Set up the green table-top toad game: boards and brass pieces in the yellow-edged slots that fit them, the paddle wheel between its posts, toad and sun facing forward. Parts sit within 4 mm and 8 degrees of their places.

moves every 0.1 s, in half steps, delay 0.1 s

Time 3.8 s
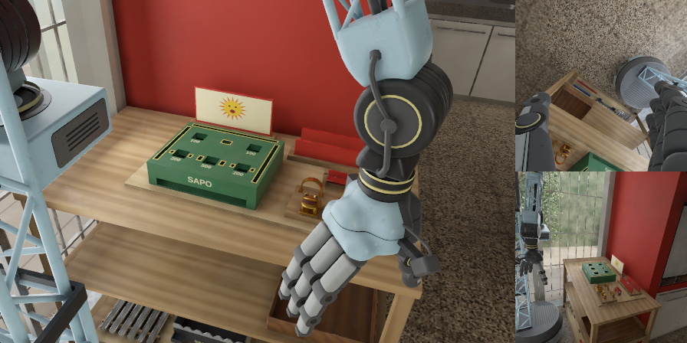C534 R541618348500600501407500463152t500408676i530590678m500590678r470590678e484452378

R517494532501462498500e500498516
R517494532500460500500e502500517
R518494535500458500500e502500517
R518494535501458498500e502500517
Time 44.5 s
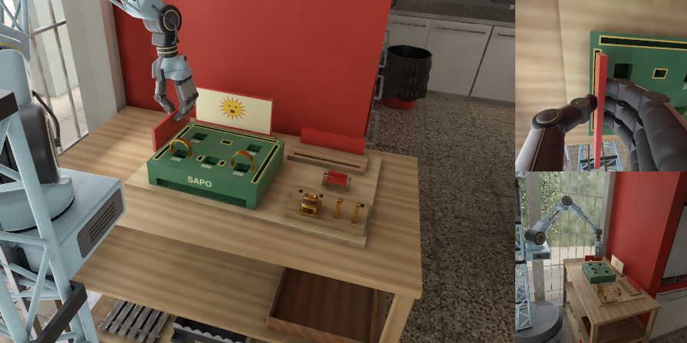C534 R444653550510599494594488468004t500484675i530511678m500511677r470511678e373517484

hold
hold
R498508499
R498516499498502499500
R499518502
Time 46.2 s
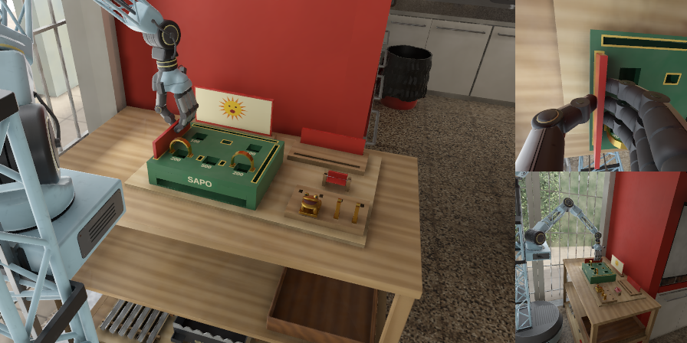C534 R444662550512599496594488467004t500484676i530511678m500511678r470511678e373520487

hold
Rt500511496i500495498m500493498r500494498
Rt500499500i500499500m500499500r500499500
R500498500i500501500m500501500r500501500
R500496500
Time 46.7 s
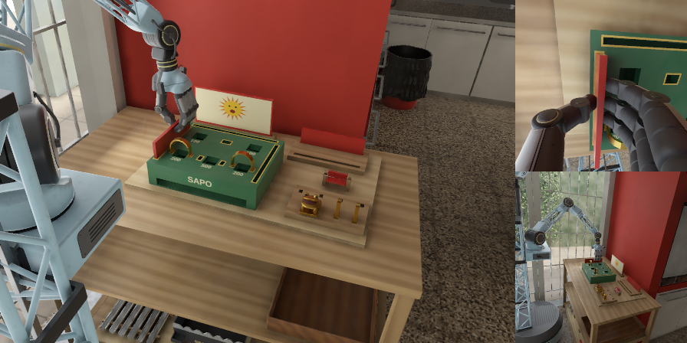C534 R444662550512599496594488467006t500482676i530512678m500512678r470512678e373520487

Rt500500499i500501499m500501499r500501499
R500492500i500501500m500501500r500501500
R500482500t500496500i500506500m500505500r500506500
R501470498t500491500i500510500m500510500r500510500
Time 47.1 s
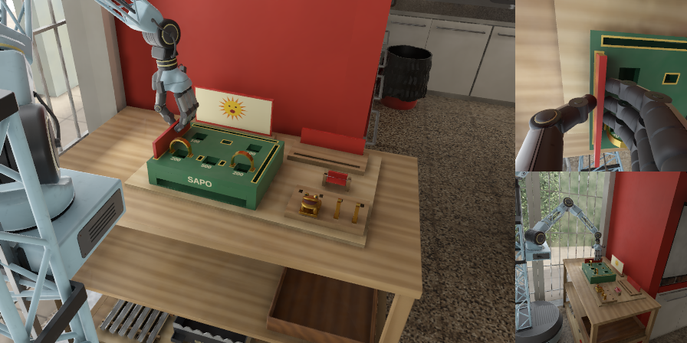C534 R444661550512599496594488467009t500481676i530513678m500513678r470513678e373520487

R507456499500498500500t500491500i500510500m500510500r500510500
R517446502500496500500t500495500
R542446507500490500500
R566454509500484500500e538486501
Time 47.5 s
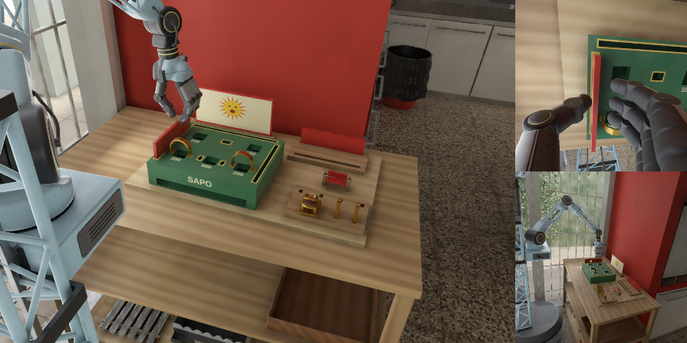C534 R447650551512599497595488470027t500473676i530523678m500523678r470524678e375514483

R588470514500474500500
R594482515500466500500
R597492514500464500500
R595500513500462500500
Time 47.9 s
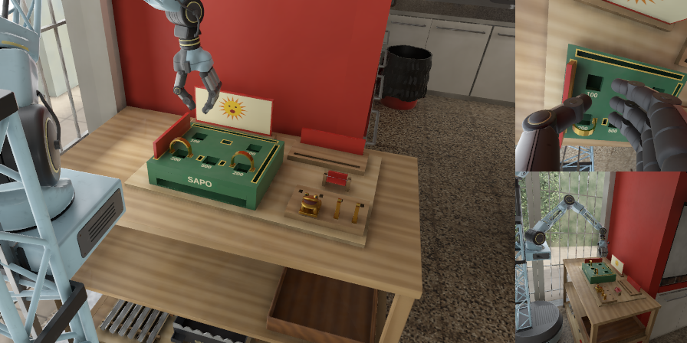C534 R466646554512599499599488492027t500473676i530524678m500524678r470524678e389513485

R593506514500462500500
R594508515500462500500
R594510515503462499500
R593512514503462499500e578516511
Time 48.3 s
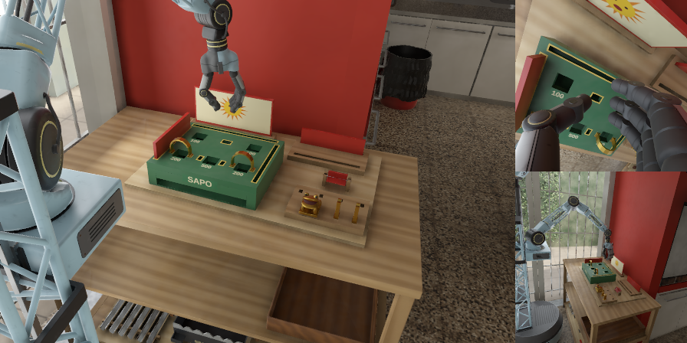C534 R486648557512599502597488519027t500473676i530524678m500524678r470524678e406515489

R591512513501462498500e577520510
R591514513500462500500e581524510
R594516515502462501500
R594516515502462501500
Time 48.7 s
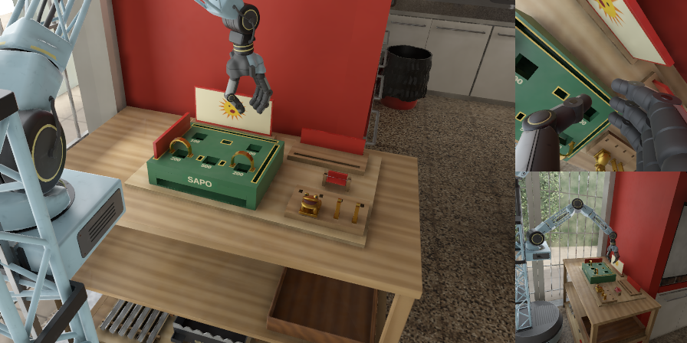C534 R505650560511599505589488545027t500473676i530524678m500524678r470524678e423520491

R593518514503462499500
R591516513503462499500
R592518511501462498500
R593516514500462500500
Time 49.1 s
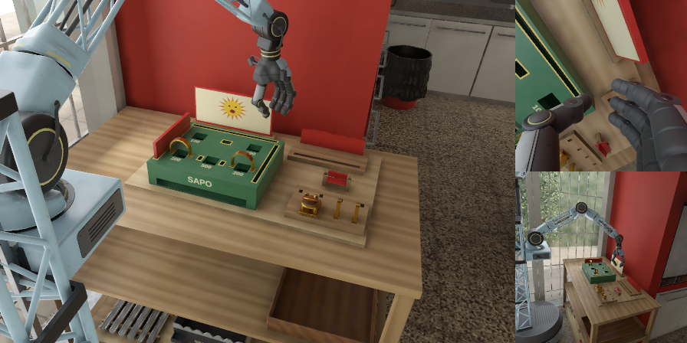C534 R524654563509599508573488567027t500473676i530524678m500524678r470524678e441528491

R592518516502462501500
R594516515503462499500
R594518515503462499500e581564494
R592520516501464498500
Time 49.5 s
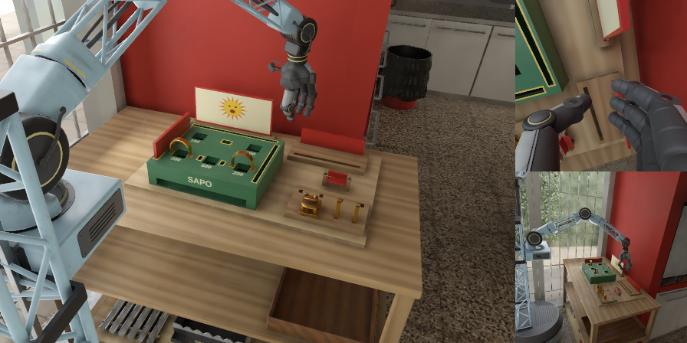C534 R543657567506599510552488585027t500473676i530524678m500524678r470524678e459540490

R590524515500468500500
R588524514502474501500
R572528510503482499500
R553530508503490499500
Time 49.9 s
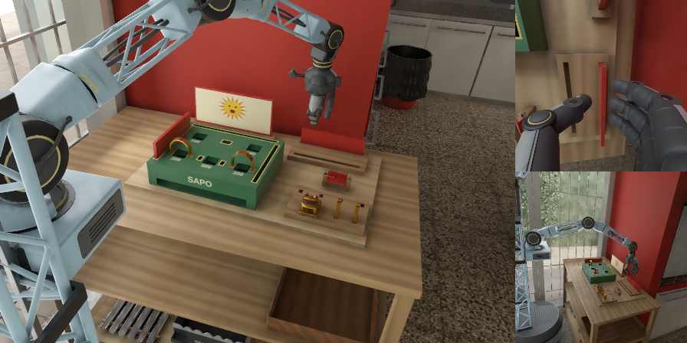C534 R561663569504599511535488593027t500473676i530524678m500524678r470524678e475558489

R527524508
R514518503
R506510501
hold
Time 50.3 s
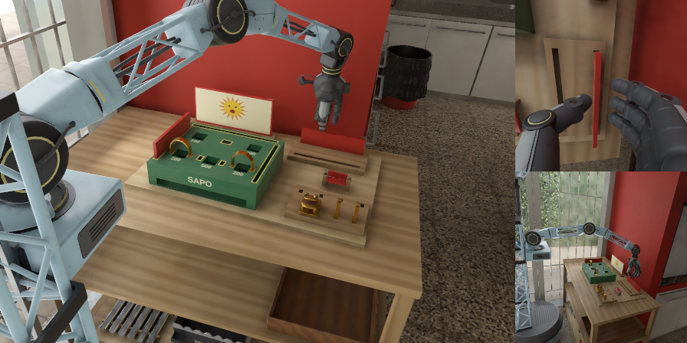C534 R565667570503599512533488594027t500473676i530524678m500524678r470524678e479565488

hold
hold
R496514498
R495528497
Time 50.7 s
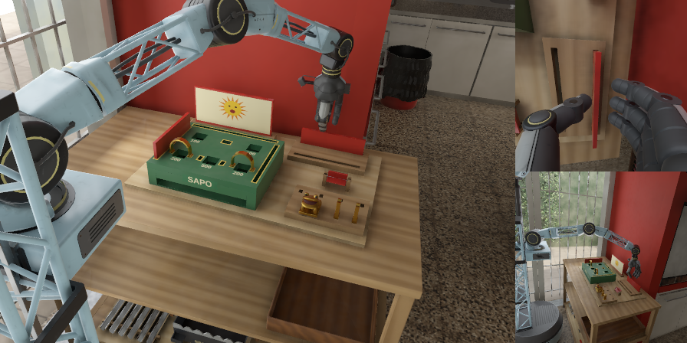C534 R565667570504599512533487594027t500473676i530524678m500524678r470524678e479565488

R496542498498500499500
R498540499
R498536499
R500526500
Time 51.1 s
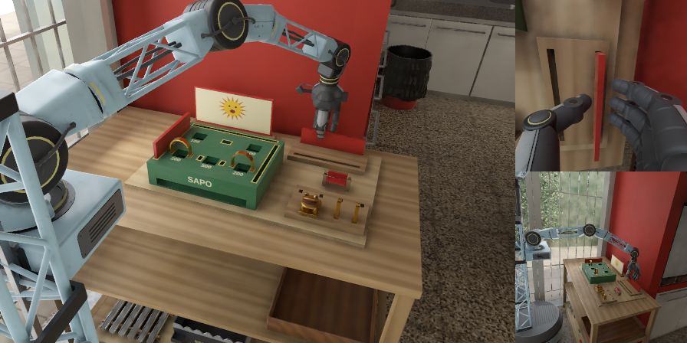C534 R564676570504599511533488594027t500473676i530524678m500524678r470524678e479569489

R500512500
hold
hold
hold
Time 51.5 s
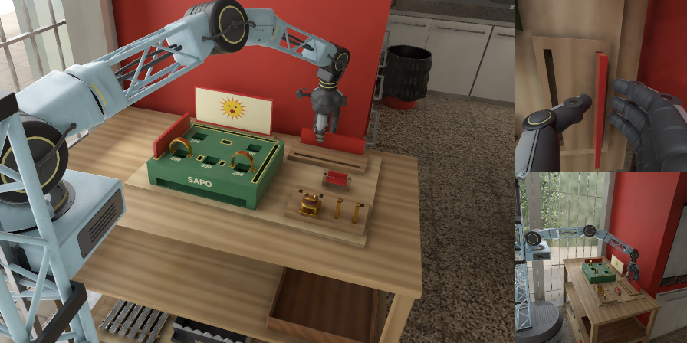C534 R564677570504599511533488594027t500473676i530524678m500524678r470524678e479570489

Rt500502500i500499500m500499500r500499500
Rt500505500i500496500m500495500r500495500
hold
Rt500505500i500496500r500495500
Rt500505500i500496500m500495500r500495500
R500500500t500505500i500496500m500495500r500495500
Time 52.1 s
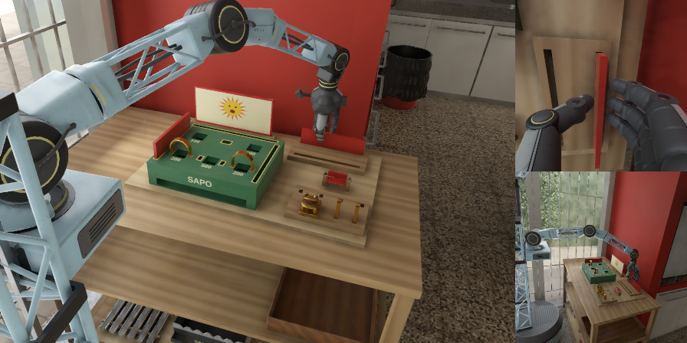C534 R564677570504599511533488594018t500478676i530520678m500519678r470519678e479570489

Rt500505500i500496500r500495500
Rt500505500i500496500m500495500r500495500
Rt500505500i500496500m500495500r500495500
Rt500501500i500496500m500495500r500498500
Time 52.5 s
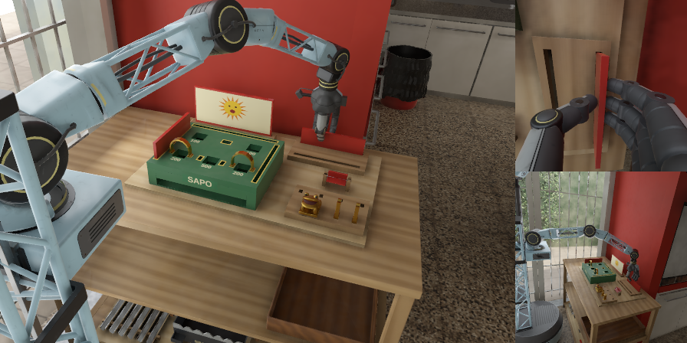C534 R564677570504599511533488594009t500483676i530516678m500515678r470514678e479570489

Rt500499500i500496500m500501500r500501500
Rt500502499i500501500m500499499r500499499
Rt500511496i500497499m500495498r500494498
Rt500520491i500493496m500490496r500489496
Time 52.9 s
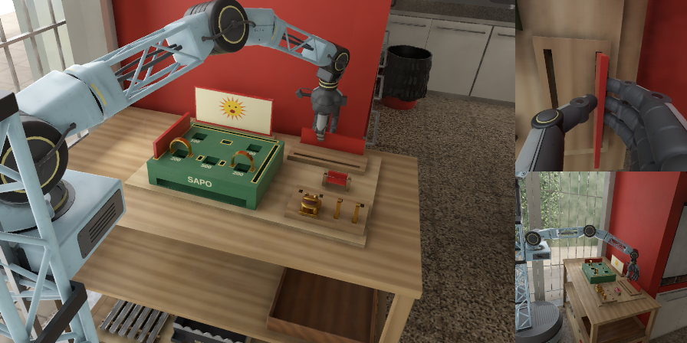C534 R564677570504599511533488594007t500483676i530514678m500513678r470513678e479570489

R500498500t500525488i500488495m500486495r500486495
R500488500
R500474500
R500458500
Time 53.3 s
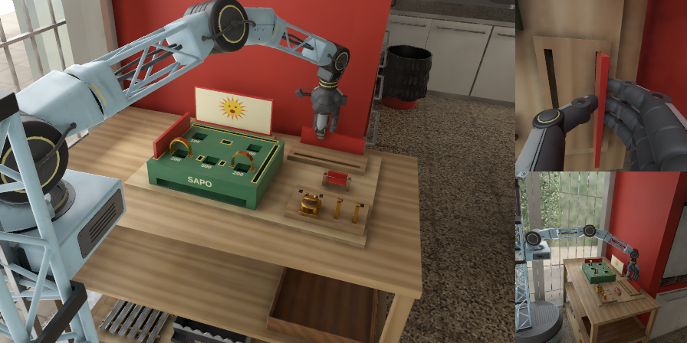C534 R564675570504599511533488594004t500485676i530513677m500512678r470512678e479568489

R497444496501502498500
R490434490500512500500
R480428482500524500500
R475438475498532499500e454426505
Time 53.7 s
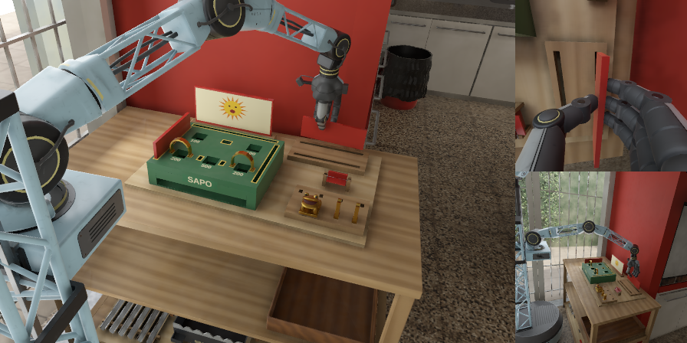C534 R562663568505599512541487591004t500485676i530513677m500512678r470512678e475557488

R471454470498538499500e448432508
R465466467498540499500
R464472466500540500500
R460476465500538500500
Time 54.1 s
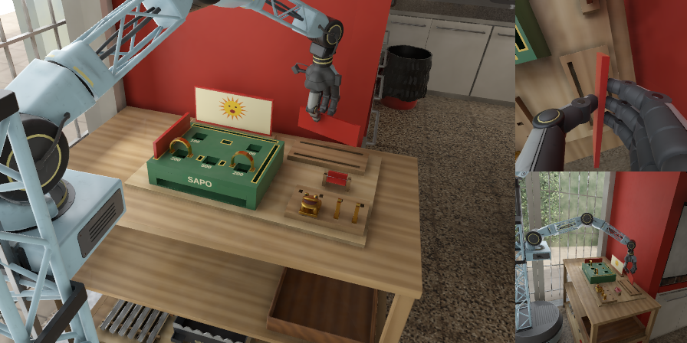C534 R556655562509599510564487576004t500485676i530513677m500512678r470512678e464542489

R461482463497538501500
R459486462497538501500
R459486462497540501500
R460488460498540499500
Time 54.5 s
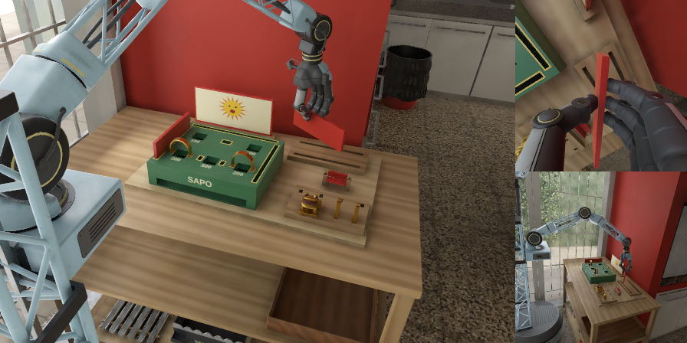C534 R548652554511599506582488556004t500485676i530513677m500512678r470512678e454533489

R459492462498540499500
R459494462497538501500
R459496462497538501500
R459494462497540501500
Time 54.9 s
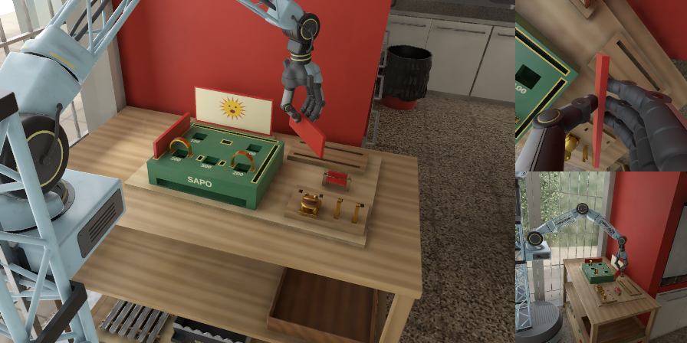C534 R540651546512599503594488531004t500485676i530513677m500512678r470512678e444526489

R459496462497540501500e449484506
R459496462497538501500e451486507
R459496462497538501500e452484504
R459496462500540500500e455484503
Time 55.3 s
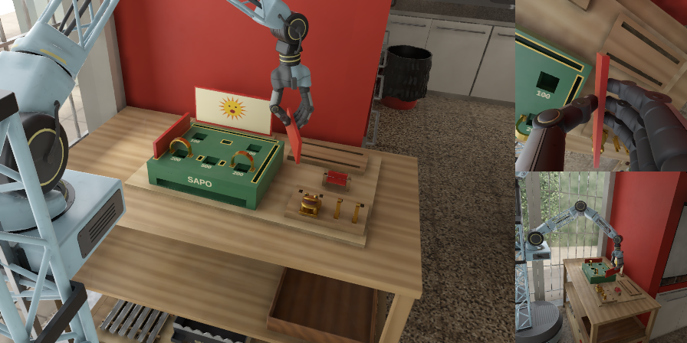C534 R532650539512599499599488507004t500485676i530513677m500512678r470512678e437523490

R458498461499540502500
R459500462497536501500
R461502463497534501500
R462508461497528501500
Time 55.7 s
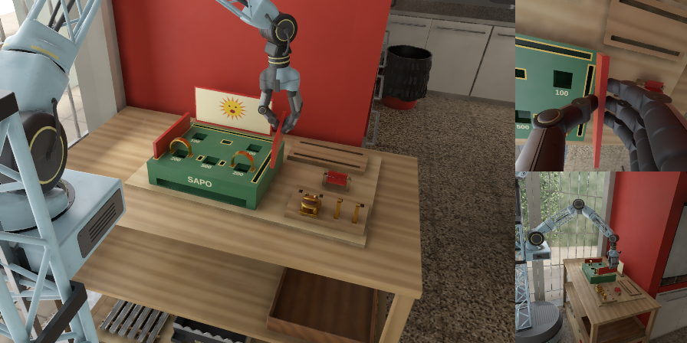C534 R523650530511599495596488476004t500485676i530513677m500512678r470512678e426519489

R465514465499520502500
R476518478500510500500
R488516489
R495510497497500501500t500522489m500487494r500486494
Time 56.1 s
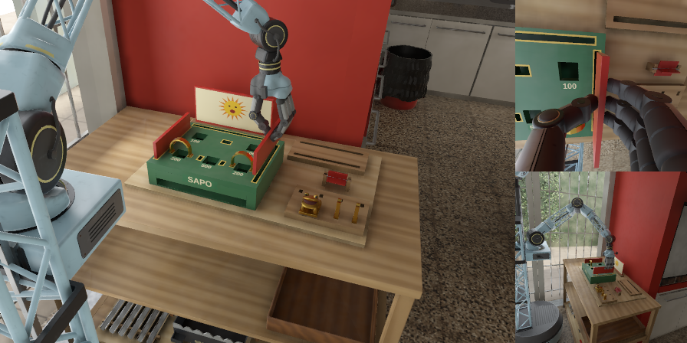C534 R518653525510599494594488467004t500485676i530513677m500512678r470512678e423518489

hold
hold
hold
R500508500498498499500
R501516503496496500500
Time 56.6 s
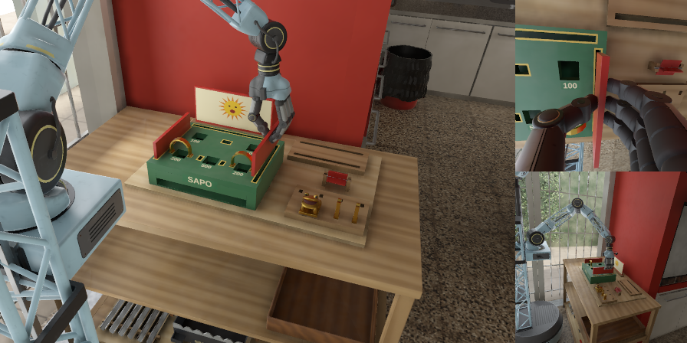C534 R517653524510599493594488468004t500485676i530513677m500512678r470511678e423519490

R501516503
R503512504496500500500
R503510504497500501500
R502510505497500501500
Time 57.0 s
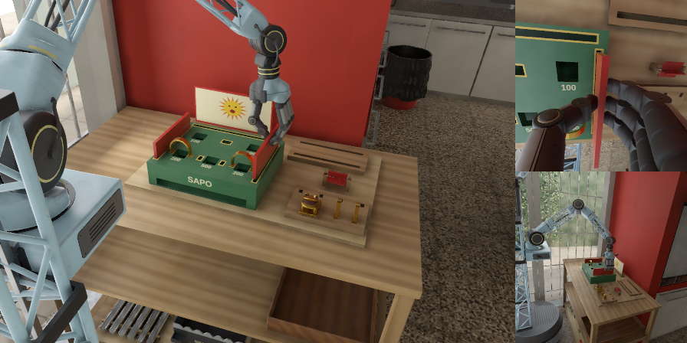C534 R518656525510599491594487469004t500485676i530513677m500512678r470511678e423521492

R503510504
R501508503
R500510500503500499500
R499512497505500498500
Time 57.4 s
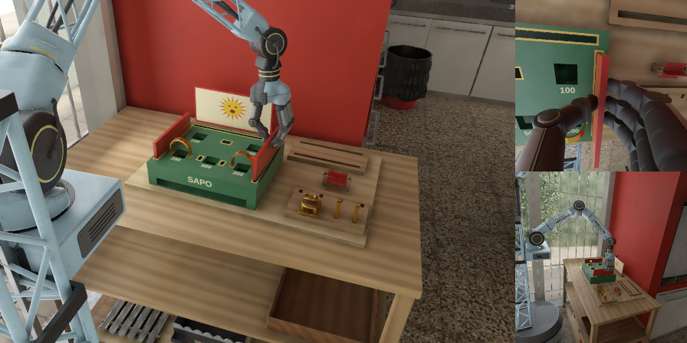C534 R518659526510599490594487470004t500485676i530513677m500512678r470511678e424524493

R498516495506500497500
R498518495506500497500
R497514496
hold
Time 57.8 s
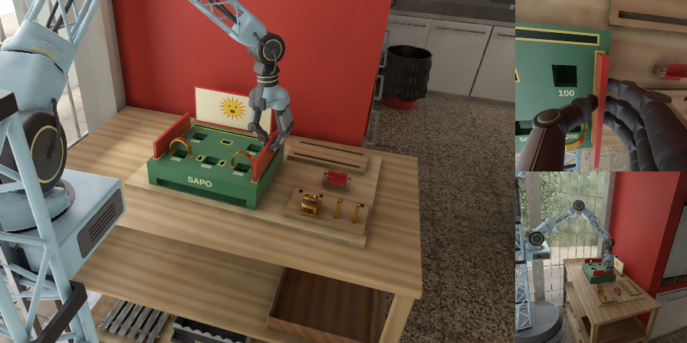C534 R518662525512599494594487469004t500485676i530513677m500512678r470511678e425523492

hold
hold
Rt500517492i500492497m500490496r500490495
R500498500t500506498i500497499m500497499r500496499
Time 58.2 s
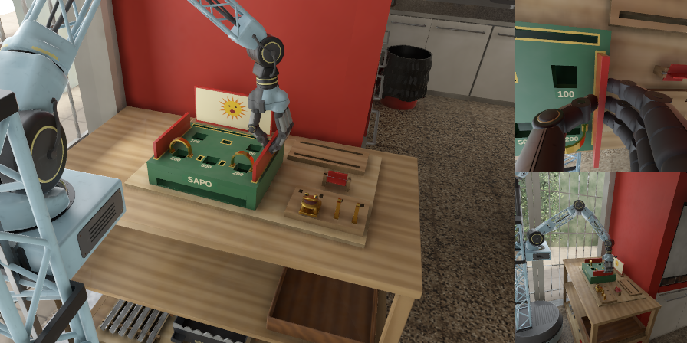C534 R518663525512599494594487469004t500485676i530513677m500512678r470511678e424523492

R500496500t500499500i500501500m500501500r500501500
hold
R500496500i500501500m500501500r500501500
R500492500t500500499i500501500
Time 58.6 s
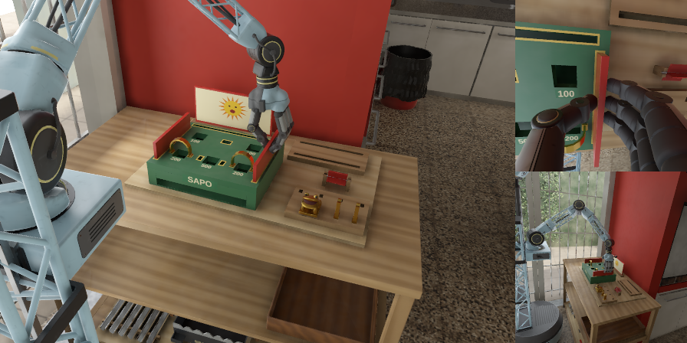C534 R518662525512599494594487469008t500482676i530514678m500514678r470513679e424522492

R500482500t500498500i500503500m500503500r500503500
R500468500t500493499i500507500m500508499r500509499
R498450504502496501500t500489499i500509500m500510499r500511499
R492434510502492501500t500493500i500507500m500508500r500508500e479468480
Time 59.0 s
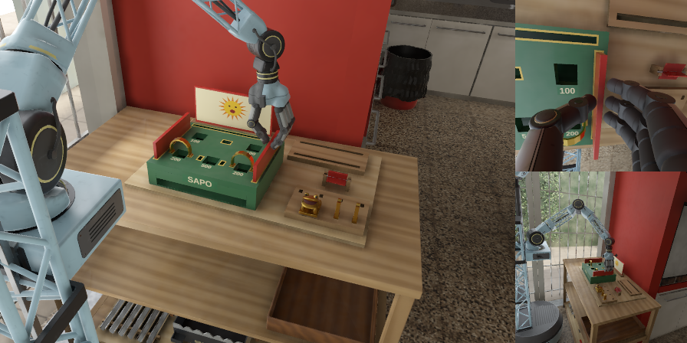C534 R517656525512599495594487470019t500478675i530520678m500520678r470520678e423519490

R485426524500482500500
R472430542500472500500
R466446554499466502500
R464460558499462502500
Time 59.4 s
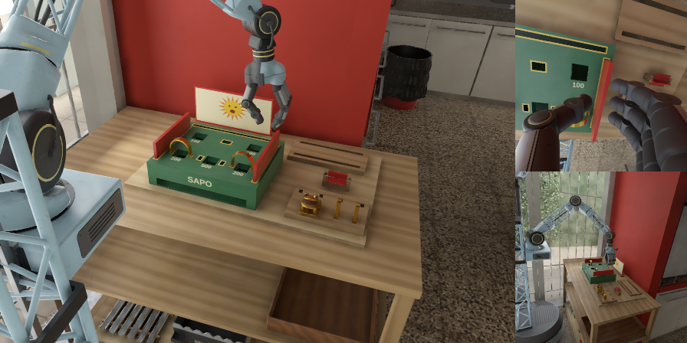C534 R513642533512599497598488487027t500474676i530524678m500524678r470524678e418512485

R462476561500462500500
R463482564500462500500
R461488563500462500500
R462492566502460501500
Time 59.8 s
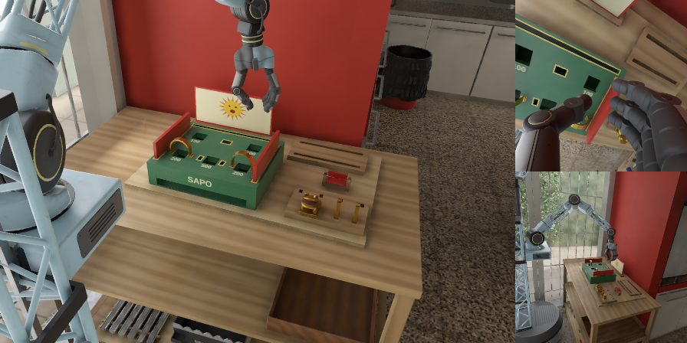C534 R505638546513599500598488514027t500474676i530524678m500524678r470524678e416511484

R460496565502460501500
R462498566502462501500
R460504565499462502500
R460504565499462502500
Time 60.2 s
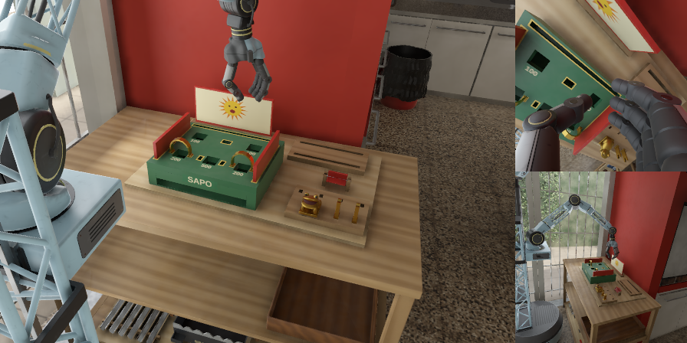C534 R496637559511599504590488541027t500474676i530524678m500524678r470524678e416512485

R460504565502462501500
R463504564502462501500
R463508564502460501500
R462508566502460501500e502522517
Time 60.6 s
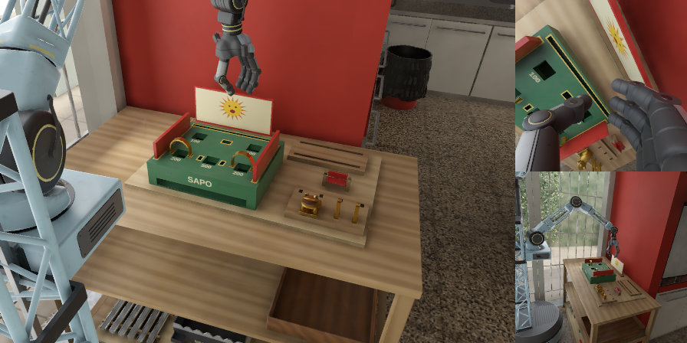C534 R488639573509599506576489564027t500474676i530524678m500524678r470524678e417515488

R460506565502462501500
R459504566502462501500
R459506566499462502500
R462508566500462500500
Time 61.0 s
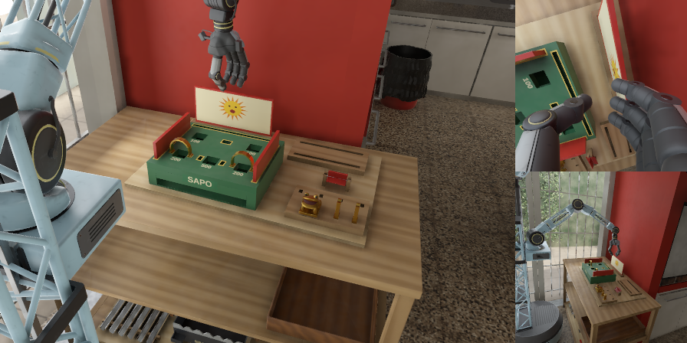C534 R479640586507599509555489583027t500474676i530524678m500524678r470524678e418521492

R460512565502464501500
R462514566502468501500
R468518558500476500500
R471524548500486500500
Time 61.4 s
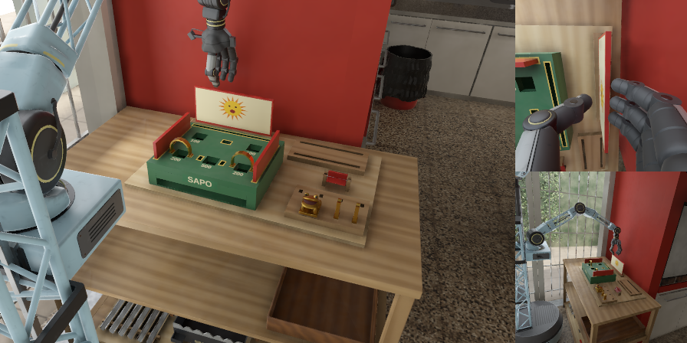C534 R472643599504599509535490593027t500474676i530524678m500524678r470524678e419529497

R479522530502494501500
R491518513
R498508504
hold
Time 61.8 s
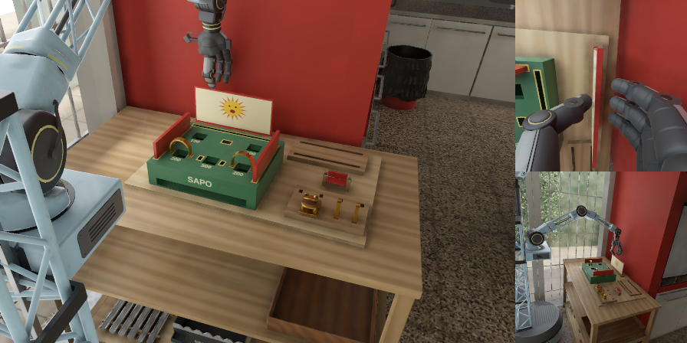C534 R469646604504599510532489594027t500474676i530524678m500524678r470524678e419533500

hold
R500500500
R500502500
R498514499
R496528498
